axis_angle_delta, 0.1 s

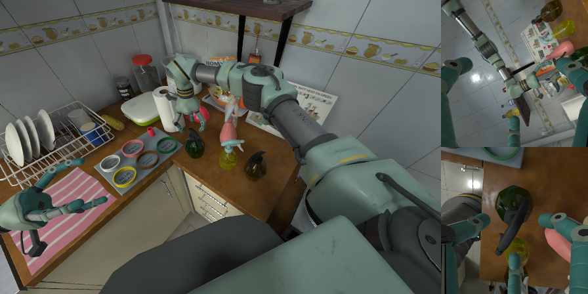R 646 -119 191, 0 0 -100, 20 -98 0, 73, tips 0 -45 147, 38 22 146, -38 22 147. L 399 200 299, 8 -100 0, 0 0 -100, 121, tips 0 68 147, 59 -34 147, -59 -34 147. Base. Head -22 49. Camera 99 -27 672, 61 -25 -75, -38 -92 0

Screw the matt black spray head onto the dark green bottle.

right position: -0.1 0.0 -4.0; rotation: -0.12 -0.22 0.97 0.5; gripper: 7.4; thumb: 0.0 0.0 0.0; index: 0.0 0.0 0.0; middle: 0.0 0.0 0.0
left position: 0.0 0.0 0.0; rotation: 0.88 0.47 0.09 0.1; gripper: 12.1; index: 0.0 0.0 0.0; middle: -0.1 0.0 0.0
base: 0.0 0.0 0.0
